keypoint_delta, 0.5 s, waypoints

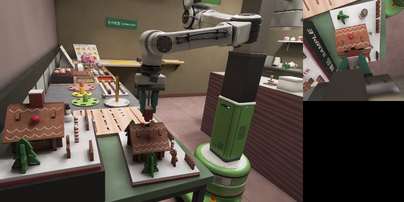R 4 231 617, 0 100 -1, 95 0 30, 30. Base. Camera 404, 2 31 95, 100 -7 0

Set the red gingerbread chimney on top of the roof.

R500512501503499502495499499
